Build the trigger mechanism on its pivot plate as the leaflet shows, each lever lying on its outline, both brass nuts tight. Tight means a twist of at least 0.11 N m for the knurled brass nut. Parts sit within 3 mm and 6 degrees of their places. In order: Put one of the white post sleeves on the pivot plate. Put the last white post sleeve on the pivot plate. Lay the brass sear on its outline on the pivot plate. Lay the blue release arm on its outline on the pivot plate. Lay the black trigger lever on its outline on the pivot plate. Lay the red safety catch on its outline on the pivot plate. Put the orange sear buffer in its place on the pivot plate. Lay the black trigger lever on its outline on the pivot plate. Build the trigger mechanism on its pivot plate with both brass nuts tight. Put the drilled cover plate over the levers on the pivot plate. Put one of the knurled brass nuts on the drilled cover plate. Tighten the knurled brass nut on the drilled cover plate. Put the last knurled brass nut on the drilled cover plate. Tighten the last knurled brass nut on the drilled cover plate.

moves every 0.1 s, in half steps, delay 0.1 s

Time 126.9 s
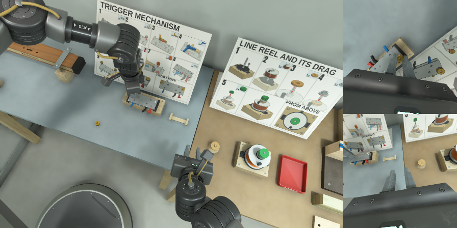C565 R534675300516565575598500478023e563615199 L479696360500600500492500600016e424601353

L500500500500612500500e510470491
L500500500500610500500
L498500499500612500500
L498500499501612498500e501486498
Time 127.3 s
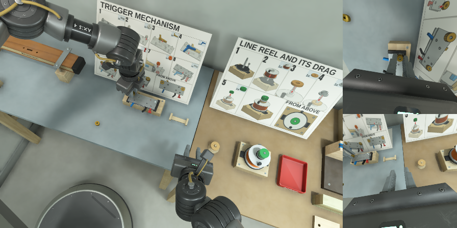C565 R534675301516565574598500478023e563615199 L479696360500600500565500576016e426595352

L500500500501612498500e498496499
L500500500500610500500e502504501
L500500500500612500500e502504501
L500500500500612500500e502500501
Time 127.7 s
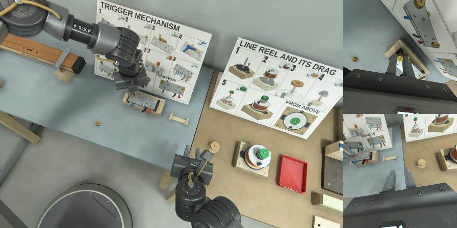C565 R534675301516565575598500478023e563615199 L479696360500600500600500508016e426595352

L500500500501612498500e499496502
L500500500501614498500e498500504
L500500500500612500500e502500501
L498498499500612500500e498502499
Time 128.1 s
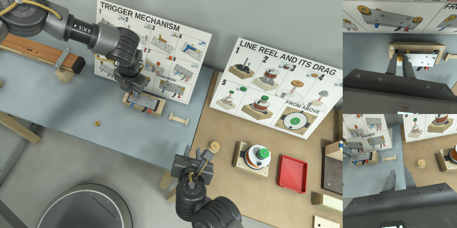C565 R534675301516565574598500478023e563615199 L479696360500600500576500435016e426595352

L498498499500612500500e499498502
L498500499500612500500e501498503
L498500499500610500500e502500501
L498498499500612500500e501498503
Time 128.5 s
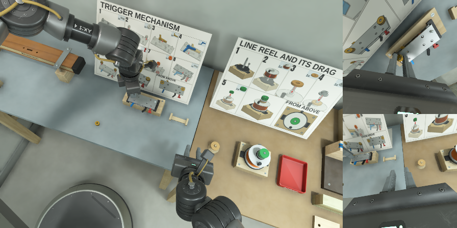C565 R534675301516565574598500478023e563615198 L479696360500600500508500400016e427594352

L500498500500612500500e499502502
L500498500500614500500e499504502
L500498500500614500500e500500500
L500498500500588500515e500500500
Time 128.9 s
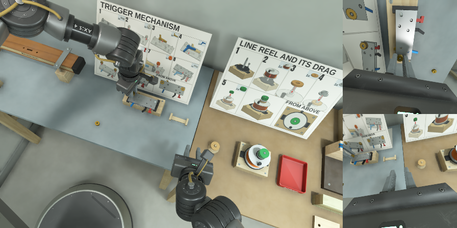C565 R534675301516565575598500478023e563615199 L479696360500600500435500424016e426595352

L498500499498548499507
L500498500498492499500
L500500500500438500500
L500502500500402500500
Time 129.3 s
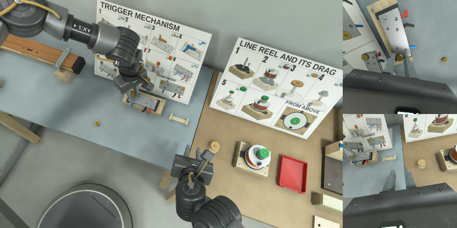C565 R534675301516565574598500478023e563615199 L479696360500600500433500426023e426596352

L498500499500388500500
L499500502500388500500
L500500500500388500500
L500500500500390500500
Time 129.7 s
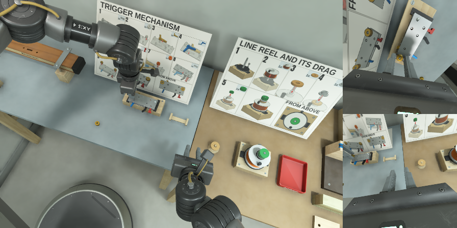C565 R534675301516565574598500478023e563615199 L479696360500600500504500400023e424602354

L500500500500388500500e497516501
L498500499499386502500e499510497
L500500500499388502500e504498495
L498502499500388500500e504496502
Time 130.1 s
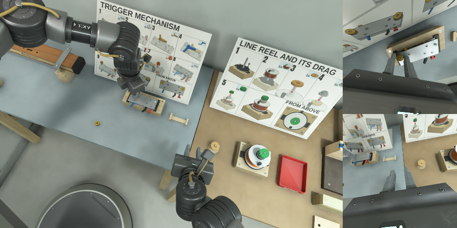C565 R534675301516565574598500478023e563615199 L479696360500600500574500433023e423604354

L500498500502390501500
L500498500500388500500e497502501
L500500500500388500500e503496499
L500500500500390500500
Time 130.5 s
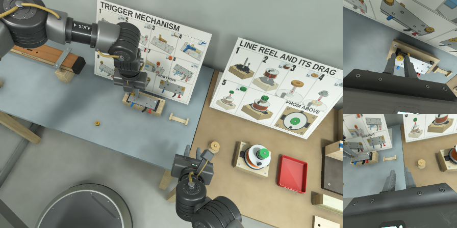C565 R534675301516565574598500478023e563615199 L479696360500600500600500505023e423604354

L498500499500388500500e502500501
L497500501500388500500e497498501
L500498500500388500500e504498500
L500500500497390501500e503496497
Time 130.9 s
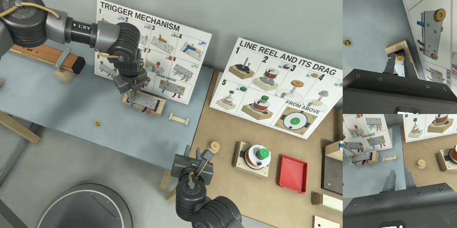C565 R534675301516565574598500478023e563615198 L479696360500600501567499574023e423604354

L500500500498388499500
L500500500500388500500e502502501
L498500499500388500500e497498501
L500498500500390500500e504492500
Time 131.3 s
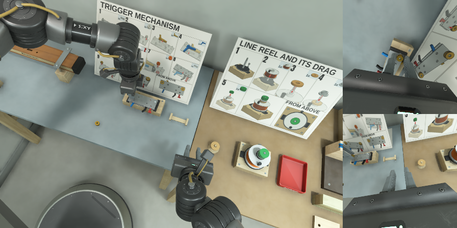C565 R534675301516565574598500478023e563615198 L479696360500600500496500600023e423604354

L498500499500388500500e497500501
L500500500500410500489
L500500500500452500500
hold
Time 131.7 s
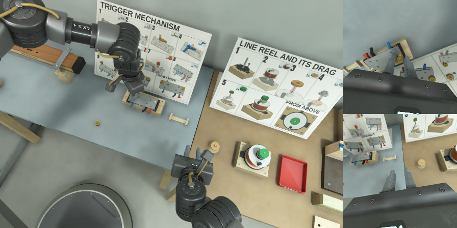C565 R534675301516565575598500478023e563615199 L479696360500600501440500580017e423605354

hold
hold
L498500499500500500494
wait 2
L500502500500544500500
L500502500500588500500
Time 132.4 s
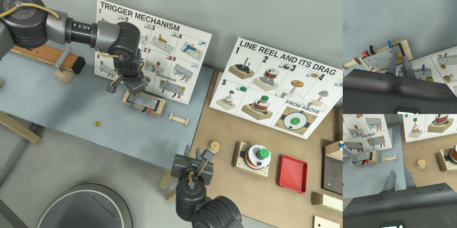C565 R534675301516565574598500478023e563615199 L479696360500600501441500581016e423604354

L500502500500610500500e506474496
L500502500500612500500
L500502500499612502500
L500502500500610500500
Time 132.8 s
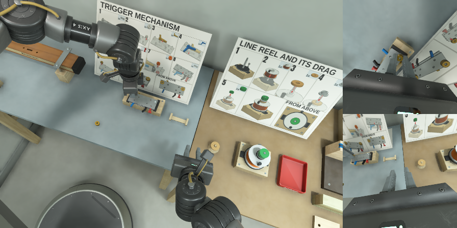C565 R534675300516565574598500478023e563615198 L479696360500600500513500599016e425599353

L500502500500612500500e512472492
L498502499500612500500
L498502499502612501500e508486497
L498502499502612501500e503498499
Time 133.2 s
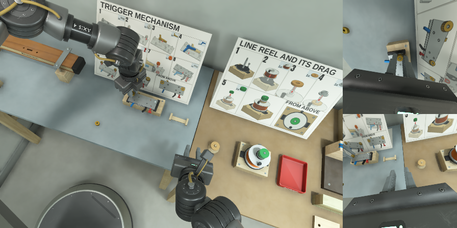C565 R534675300516565574598500478023e563615198 L479696360500600500585500553016e426594352

L500502500500610500500e501506503
L500502500500612500500e501506503
L500502500500610500500
L500502500500612500500e502500501
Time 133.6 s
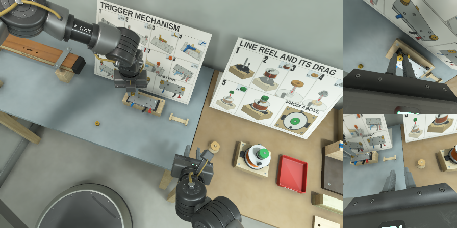C565 R534675301516565574598500478023e563615198 L479696360500600500598500478016e427594351

L500502500500612500500e499504502
L500502500500612500500e497508501
L500502500498612499500
L500502500498610499500e501500503
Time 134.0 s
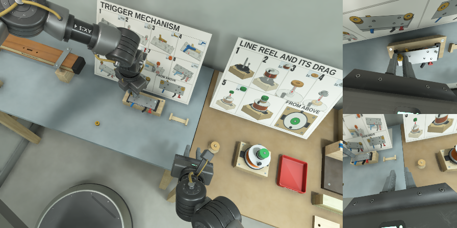C565 R534675301516565575598500478023e563615198 L479696360500600500561500421016e427594351

L500502500500612500500e499504502
L500502500501606498500e495506502
L500502500500582500500
L500502500500556500500e502502501
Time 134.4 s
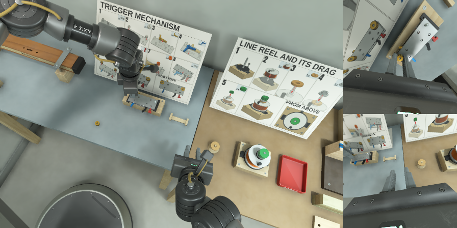C565 R534675300516565575598500479023e563615199 L479696360500600500491500400016e426594352

L498502499500542500500
L498502499500538500500
L500502500500536500500
L500502500500540500500e501502503
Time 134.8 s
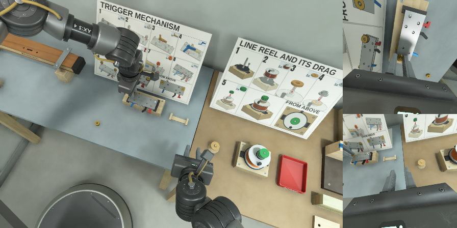C565 R534675301516565574598500478023e563615198 L479696360500600500459500409016e427594351

L500502500500566500500e499506502
L500502500500586500515
L500502500500566500507
L500502500500522500500
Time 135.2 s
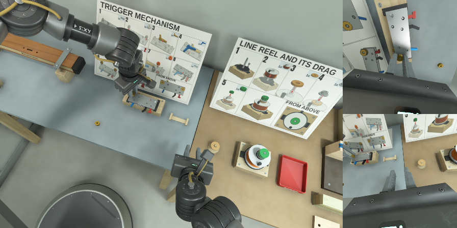C565 R534675301516565574598500478023e563615198 L479696360500600500422500438027e427593351

L500498500500462500500
L499498502500416500500
L497498501500392500500
L500500500500388500500
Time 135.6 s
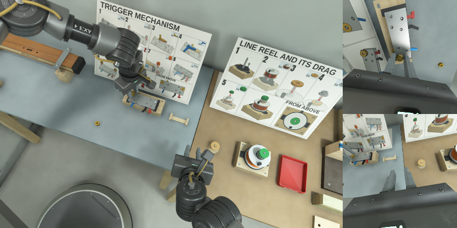C565 R534675301516565574598500478023e563615198 L479696360500600500448500414023e426596352

L500500500500388500500
L500500500500388500500
L500500500500390500500
L500500500500388500500
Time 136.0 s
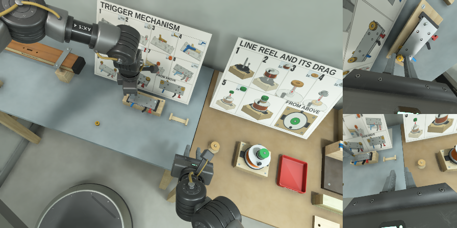C565 R534675301516565574598500478023e563615198 L479696360500600500524500403023e424602353

L498500499500388500500e495516502
L500500500500388500500e500502500
L500500500500388500500e500500500
L500500500500388500500e500500500
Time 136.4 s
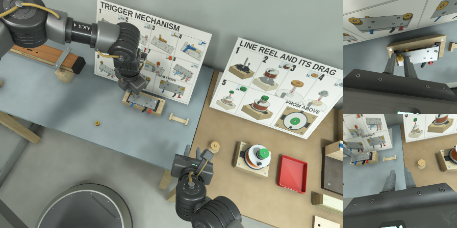C565 R534675301516565574598500478023e563615198 L479696360500600500586500448023e423604354

L498500499500388500500e497500501
L498500499500388500500e502500501
L500500500500388500500e503500499
L500500500500388500500e503498499
